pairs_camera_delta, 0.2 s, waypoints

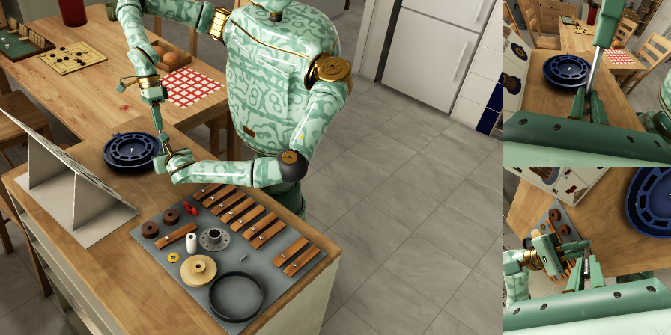R -284 -128 1359, 15 94 31, -40 -23 89, 11. L -269 -42 1385, -41 -24 88, 90 -26 34, 11. Base. Camera 1033, 4 -75 -66

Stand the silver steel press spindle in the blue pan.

R: position x=+0 y=+0 z=+0 rotation rx=+0.6 ry=-0.2 rz=+0.3 grip=-11 | L: position x=+0 y=+0 z=+0 rotation rx=-0.5 ry=+0.2 rz=-0.6 grip=+13 | base forward=+0 left=-1 turn_left=+0.0
